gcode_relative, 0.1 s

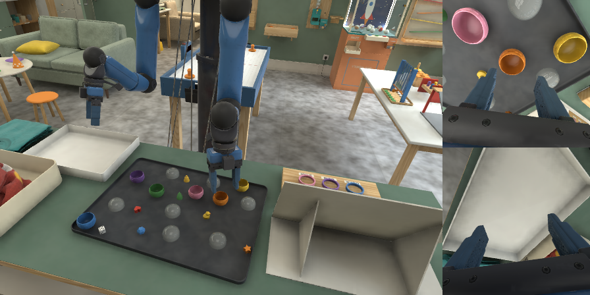R 478 -146 134, 31 5 -95, 40 90 18, 94. L 448 431 76, 11 14 -98, -76 64 1, 60. Base. Camera 994 745 625, -71 -44 -55, -55 84 4

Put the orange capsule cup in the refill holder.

T2 G91 G1 X1.3 Y-0.6 Z-1.6
